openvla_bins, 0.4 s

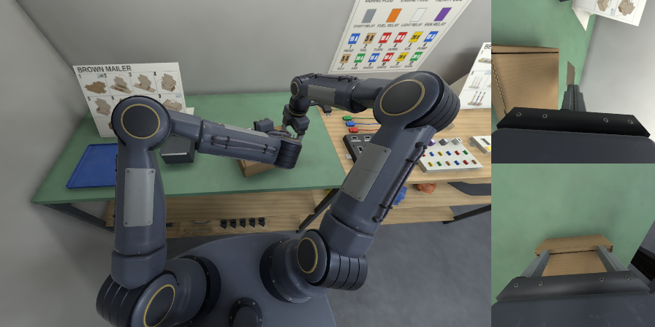R 186 -119 758, 0 56 83, 35 78 -52, 97. L 32 -116 648, -30 -39 87, -17 -87 -45, 0. Base. Head -9 56. Camera 653, 0 -56 -83

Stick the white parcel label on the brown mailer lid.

128 128 128 128 128 128 224 169 135 146 127 127 128 0 128 128 128 128 128
